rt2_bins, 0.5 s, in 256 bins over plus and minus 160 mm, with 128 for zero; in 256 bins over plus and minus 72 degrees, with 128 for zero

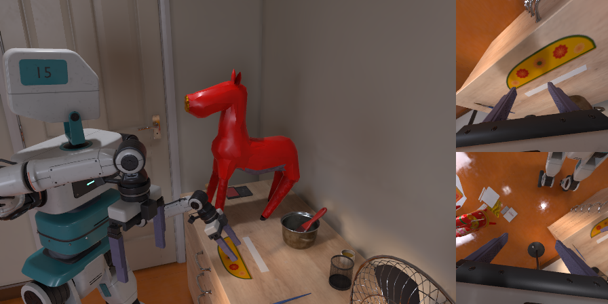R 516 -241 421, 0 0 -100, 0 100 0, 128. L 485 322 65, 50 20 -84, -30 95 4, 84. Camera 1031 -807 980, -42 83 -37, 89 45 -1

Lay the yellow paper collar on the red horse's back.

0 128 128 128 128 128 128 0 107 131 105 119 142 168 87
